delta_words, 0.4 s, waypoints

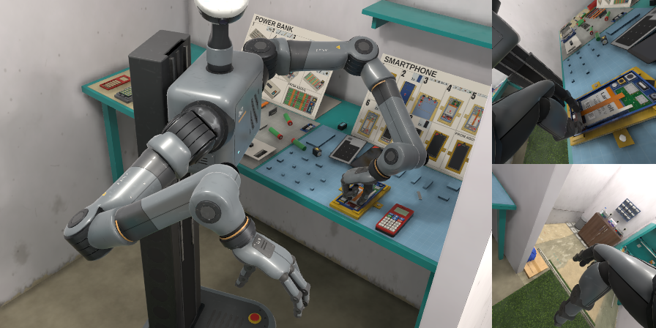R 60 773 710, 0 100 0, 95 0 -32, 96, tips 17 -13 122, 29 106 123, 6 107 125, -18 107 121. L 331 988 1260, 0 100 0, 87 0 -50, 8, tips 16 -30 123, 25 -63 125, 6 -45 63, -13 -42 57. Base. Camera 1026, 1 57 82, 100 -2 0

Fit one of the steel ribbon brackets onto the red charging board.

R right 0t500500500i500500500m500500500r500500500 L down 5 close 8t502488497i499511496m500500500r500500500 B500500500
